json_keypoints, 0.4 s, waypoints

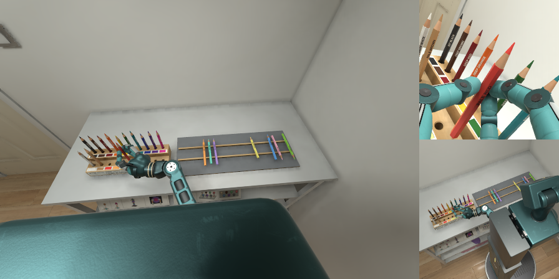R -294 490 151, -71 70 0, 70 71 0, 8, tips 0 -19 152, 7 4 153, -7 4 153. Base. Head 85 52. Camera 36 75 717, 5 61 -79, 100 -9 0
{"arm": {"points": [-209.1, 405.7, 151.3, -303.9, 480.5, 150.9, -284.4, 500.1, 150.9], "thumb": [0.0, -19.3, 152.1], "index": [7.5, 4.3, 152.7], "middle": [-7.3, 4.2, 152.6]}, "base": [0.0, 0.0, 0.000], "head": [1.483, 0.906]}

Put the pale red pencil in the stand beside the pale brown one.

{"arm": {"points": [-208.9, 405.6, 151.2, -301.0, 483.1, 150.9, -286.9, 497.3, 150.9], "thumb": [0.0, -15.5, 150.8], "index": [4.8, 2.5, 152.0], "middle": [-3.8, 2.5, 150.7]}, "base": [-85.5, -0.1, 0.003], "head": [1.481, 0.907]}
